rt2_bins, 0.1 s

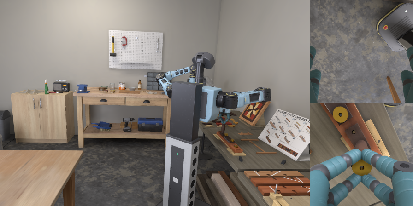R 382 -85 149, 0 0 -100, -24 97 0, 0, tips 19 -7 131, 19 7 131, -19 6 130, -19 -7 130. L 389 247 353, 0 0 -100, -65 -76 0, 112, tips 18 66 131, 19 -66 131, -19 -66 131, -19 66 131. Base. Camera -1318 -748 660, 75 63 -21, 65 -76 4

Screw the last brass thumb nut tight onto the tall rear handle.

0 128 128 128 128 128 173 225 128 128 128 128 128 128 128 128 128 128 128 128 128 128 128 128 128 128 1 128 128 128 128 128 128 128 128 128 128 128 128 128 128 128
